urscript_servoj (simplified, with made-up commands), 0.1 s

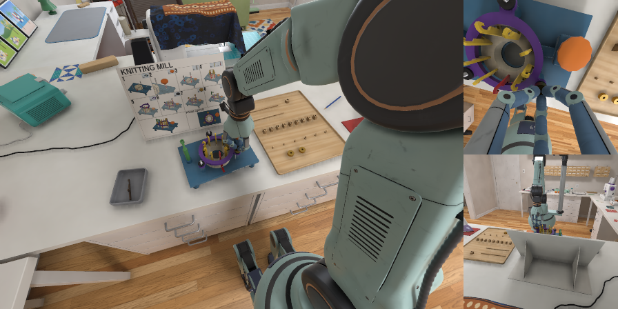R joints -8 9 112 -2 48 112, 403 56 132, -1 0 -100, -22 -97 0, 6, tips 0 -10 146, 9 6 146, -9 7 146. Torso joints 154. Camera 49 189 642, 53 -16 -83, -30 -96 0
servoj([-0.1362, 0.1574, 1.9570, -0.0325, 0.8373, 1.9528])
rq_move(245)
set_thumb([0.000, -0.010, 0.146])
set_index([0.009, 0.006, 0.146])
set_middle([-0.009, 0.007, 0.146])
set_torso([0.154])

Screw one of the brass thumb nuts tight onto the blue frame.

servoj([-0.1369, 0.1631, 1.9613, -0.0299, 0.8251, 2.4666])
rq_move(238)
set_thumb([0.000, -0.013, 0.147])
set_index([0.011, 0.006, 0.147])
set_middle([-0.011, 0.006, 0.147])
